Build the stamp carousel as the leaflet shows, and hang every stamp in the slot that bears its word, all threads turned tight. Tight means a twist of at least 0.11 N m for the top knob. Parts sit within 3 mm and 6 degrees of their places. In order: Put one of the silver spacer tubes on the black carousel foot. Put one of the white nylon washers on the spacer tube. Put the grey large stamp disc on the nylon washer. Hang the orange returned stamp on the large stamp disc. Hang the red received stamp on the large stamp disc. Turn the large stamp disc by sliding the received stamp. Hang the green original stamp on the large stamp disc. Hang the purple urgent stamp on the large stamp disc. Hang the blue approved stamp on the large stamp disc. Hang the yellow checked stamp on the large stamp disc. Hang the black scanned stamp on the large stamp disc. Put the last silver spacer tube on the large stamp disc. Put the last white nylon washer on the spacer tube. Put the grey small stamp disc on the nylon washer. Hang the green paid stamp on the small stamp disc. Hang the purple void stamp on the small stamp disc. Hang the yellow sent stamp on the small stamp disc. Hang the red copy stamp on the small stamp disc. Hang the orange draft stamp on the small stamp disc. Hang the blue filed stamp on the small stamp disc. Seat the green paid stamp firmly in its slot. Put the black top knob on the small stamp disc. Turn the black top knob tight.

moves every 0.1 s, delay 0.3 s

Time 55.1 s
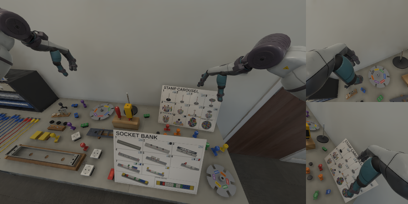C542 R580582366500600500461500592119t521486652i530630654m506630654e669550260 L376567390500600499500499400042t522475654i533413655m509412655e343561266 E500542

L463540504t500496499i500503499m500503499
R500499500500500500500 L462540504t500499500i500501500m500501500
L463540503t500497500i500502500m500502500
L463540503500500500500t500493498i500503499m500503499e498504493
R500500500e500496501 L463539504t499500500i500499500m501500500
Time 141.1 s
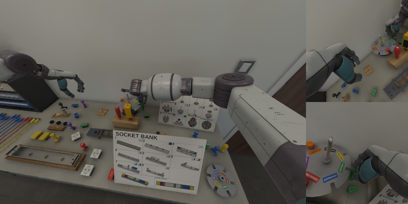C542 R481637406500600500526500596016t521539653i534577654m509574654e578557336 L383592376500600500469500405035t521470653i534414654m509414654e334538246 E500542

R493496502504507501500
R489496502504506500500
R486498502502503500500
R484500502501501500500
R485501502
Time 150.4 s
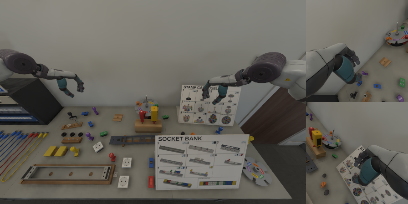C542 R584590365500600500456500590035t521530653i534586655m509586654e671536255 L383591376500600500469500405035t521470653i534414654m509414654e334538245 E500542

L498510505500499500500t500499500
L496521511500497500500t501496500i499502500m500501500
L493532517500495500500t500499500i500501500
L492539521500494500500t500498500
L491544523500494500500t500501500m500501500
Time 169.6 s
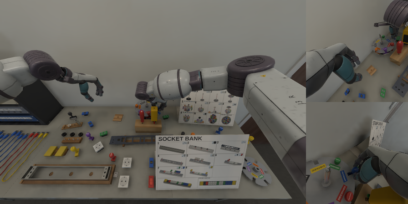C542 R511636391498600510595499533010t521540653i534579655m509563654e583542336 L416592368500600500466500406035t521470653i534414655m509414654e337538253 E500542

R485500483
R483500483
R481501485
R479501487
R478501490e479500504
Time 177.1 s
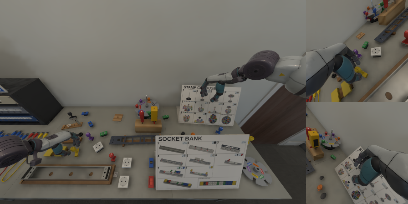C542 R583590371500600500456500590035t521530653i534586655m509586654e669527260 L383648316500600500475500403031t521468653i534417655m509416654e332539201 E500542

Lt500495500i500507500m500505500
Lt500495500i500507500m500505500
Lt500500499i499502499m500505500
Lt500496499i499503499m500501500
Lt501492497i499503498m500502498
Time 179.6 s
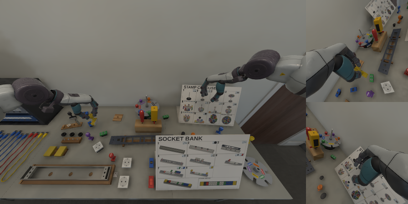C542 R583590370500600500456500590035t521530653i534586655m509586654e669527260 L416609351500600499438499421015t521461653i534427655m509423654e333543240 E500542

L542500534501508500500
L545500530501508500500
L548500524501509500500e525503547
L550499520501509500500e526501544
L552499515501508500500e527502541
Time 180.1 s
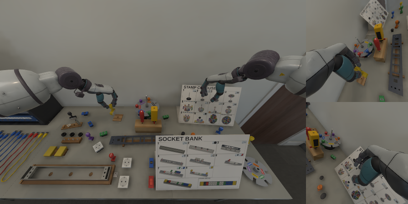C542 R583590370500600500456500590035t521530653i534586655m509586654e669527260 L438610371500600499426499433015t521461653i534427655m509423654e344546270 E500542

L553500510500508500500e528503539
L554499509501508499500e530504537
L553499509501508499500e531503535
L553500508501509500500e534503535
L553501508500509500500e536504535
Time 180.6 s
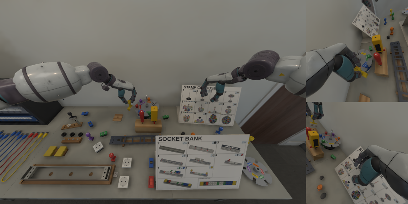C542 R583590371500600500456500590035t521530653i534586655m509586654e669527260 L467610380500600500416500445015t521461653i534427655m509423654e359548294 E500542

L554500509500508500500e538503533
L554500509501508500500e540503531
L553502509501509499500e541504529
L551510508500509499500e542509527
L543523507500510500500
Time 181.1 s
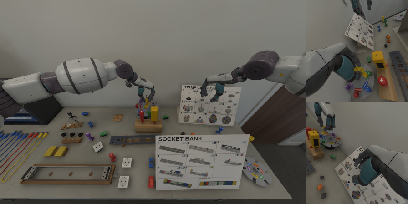C542 R583590371500600500456500590035t521530653i534586655m509586654e669527260 L496610385500600500408500460015t521461653i534427655m509423654e379549313 E500542

L532535506501510500500
L516546503501509499500
L504547501501508499500e511526500
L499539500501506500500i499505499m500505498e507520499
L499527500501504500500e505514499
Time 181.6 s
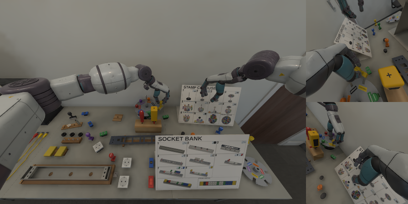C542 R583591370500600500456500590035t521530653i534586655m509586654e668527260 L516624389500600500403500477015t521461653i534427655m509423654e398560323 E500542

L500515499500502500500
hold
hold
hold
hold
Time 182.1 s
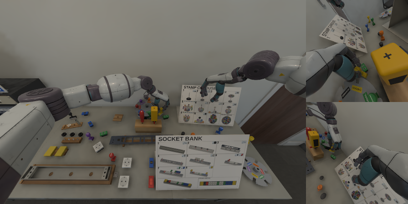C542 R583591371500600500456500590035t521530653i534586655m509586654e669527260 L516637389500600500401500484015t522461653i534427655m509423654e400566323 E500542

hold
L493499504499502498500
L485498508498503497500
L482499509498502498500
L484499506499501500500
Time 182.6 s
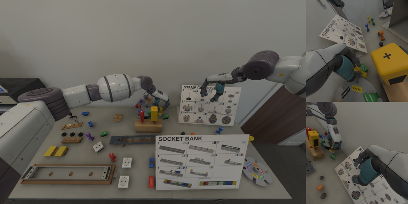C542 R583591371500600500456500590035t521530653i534586655m509586654e669527260 L515637390501600500401501485015t522461653i534427655m509423654e400567322 E500542

L485501500
L485501493
L484501487e482497491
L484501485e481496491
L489504489
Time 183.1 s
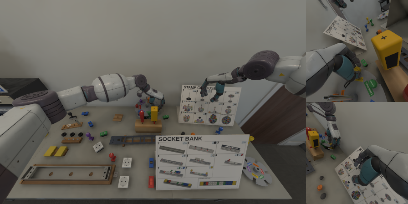C542 R583591371500600500456500590035t521530653i534586655m509586654e669527260 L506637390502600498401502487015t522461653i534427655m509423654e395568319 E500542

L495508496
L500505500
hold
hold
hold
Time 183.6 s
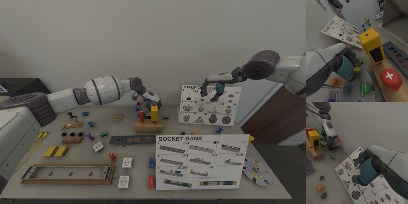C542 R583590370500600500456500590035t521530653i534586655m509586654e669527260 L502639386502600498401502487015t522461653i534427655m509423654e389568316 E500542

hold
Lt500496499i500503499m500502499
Lt500501500i500501500m500501500
Li500499500m500499500
hold
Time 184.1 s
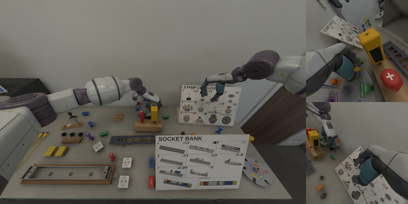C542 R583590371500600500456500590035t521530653i534586655m509586654e669527260 L502639386502600498401502487016t521461653i534427655m509423654e389568316 E500542

Lt500500499i500498500m500498500
Lt500501500i500498500
Lt500505500i500494500m500495500
Lt500508501i499489500m500492500
Lm500493500
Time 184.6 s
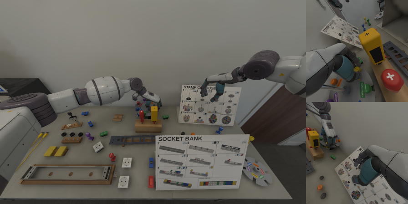C542 R583590371500600500456500590035t521530653i534586655m509586654e669527260 L502639386502600498401502487020t521463653i534425655m509421654e389568316 E500542

Lt500503500m500497500
Li500499499
hold
L500495500
L501486500
L495479499500498500500
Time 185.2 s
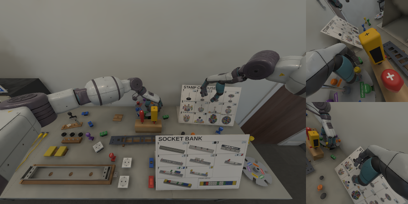C542 R583590370500600500456500590035t521530653i534586655m509586654e669527260 L502639386502600498401502487035t521470653i533415654m509414654e389568316 E500542

L483479497500494500500
L468485496500490500500e469485483
L455493493500485500500e461486475
L447499492499483500500e457490468
L446500492499482499500e458492465
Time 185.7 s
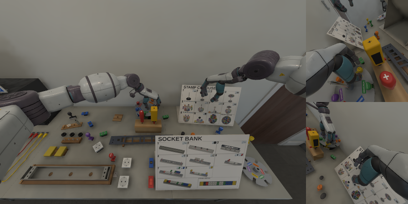C542 R583590370500600500456500590035t521530653i534586655m509586654e669527260 L495630385502600498402502479035t521469653i533415654m509414654e381563312 E500542

L447500492500482500500e461491464
L447500492500482501500e464491463
L447499492500482500500e467491463
L447500491500482500500e469492462
L446500492500482501500e472492462
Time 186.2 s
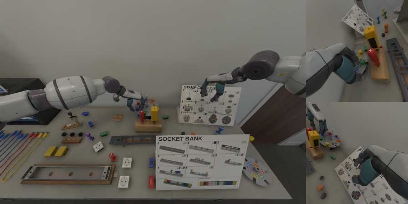C542 R583591371500600500456500590035t521530653i534586655m509586654e669527260 L466630380502600499415501447035t521470653i533415654m509414654e360558293 E500542

L447500493500483501500e475492463
L447501493499483500500e478493464
L447501493499482500500e480493464
L446500496500482501500e483493466
L446500498500482501500e486494469
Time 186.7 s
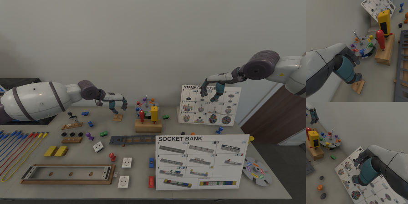C542 R583590370500600500456500590035t521530653i534586655m509586654e669527260 L436630375502600499438501422035t521470653i533415654m509414654e345553272 E500542

L447501501500482501500e488493473
L447500504500482501500
L447500506500482501500
L446500507500482501500
L446501508500482501500
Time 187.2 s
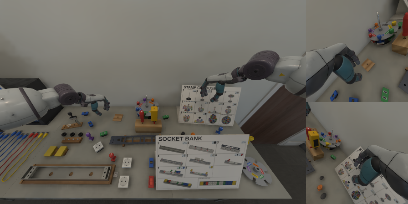C542 R583590370500600500456500590035t521530653i534586655m509586654e669527260 L407630374502600500468500405035t521470653i533415654m509414654e338550255 E500542

L447500509500482501500
L447500508500482501500
L447500508500482501500
L447500509500482501500e499497497
L447500509500482501500e499495498
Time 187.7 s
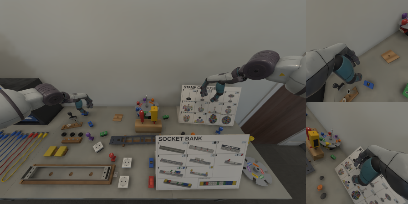C542 R583590371500600500456500590035t521530653i534586655m509586654e669527260 L377630378502600500502500400035t521470653i533415654m509414654e335549248 E500542

L447500509501482501500
L447502508500482501500
L450506508500482501500
L455512507500482502500
L465518505500485502500
